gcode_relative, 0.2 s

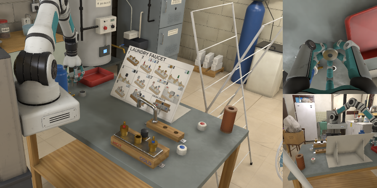R 434 507 906, 1 1 -100, 49 -87 -1, 41, tips 0 -27 146, 27 -9 146, 17 24 146, -17 23 146, -26 -8 147. Base. Camera -242 -914 1609, 58 68 -45, 78 -62 6

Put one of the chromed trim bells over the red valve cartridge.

G91 G1 X2.6 Y-7.0 Z13.2 A4.5 B-3.4 C-1.1 S25.6
